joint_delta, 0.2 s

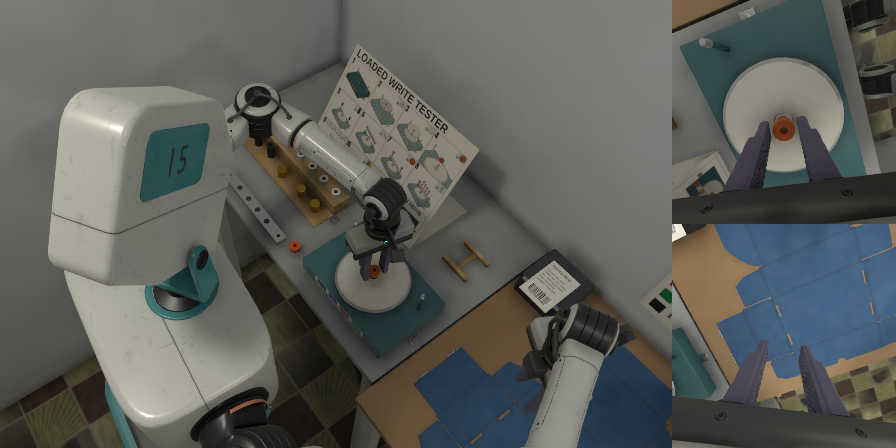R joints 123 53 -118 87 -71 90 -125, 497 -349 1040, 1 1 -100, -43 -90 -1, 40. L joints 92 18 -97 91 -88 83 156, 455 38 909, 0 0 -100, -99 13 0, 35. Torso joints 368. Base. Camera 41 -422 1997, 31 46 -83, 85 -53 2

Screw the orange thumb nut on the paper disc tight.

L500500500500500500504500
